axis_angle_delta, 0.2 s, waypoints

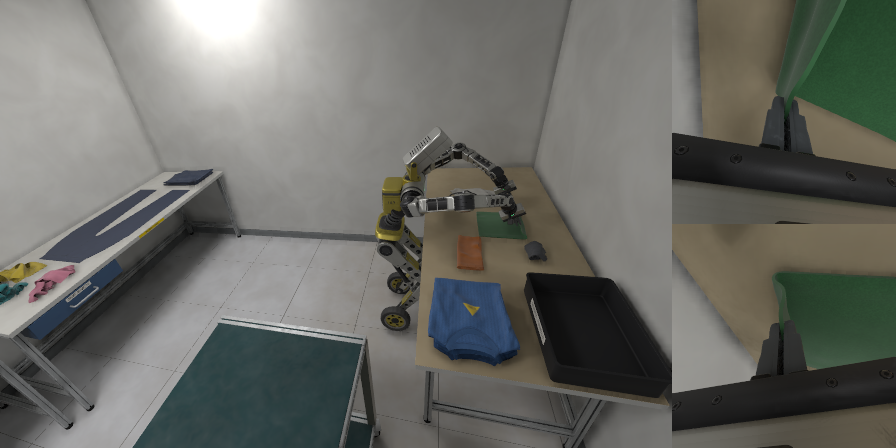R 598 -108 899, 47 30 -83, -87 0 -50, 3. L 610 134 892, 50 -6 -87, -87 0 -50, 3. Base. Camera 148 -1687 1913, -29 79 -54, 96 26 -13

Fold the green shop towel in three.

right position: -1.1 0.0 -1.2; rotation: 0.00 -1.00 -0.01 2.1; gripper: 0.2
left position: -0.9 0.2 -1.1; rotation: 0.01 -1.00 0.00 2.1; gripper: 0.2
base: 0.0 0.0 0.0
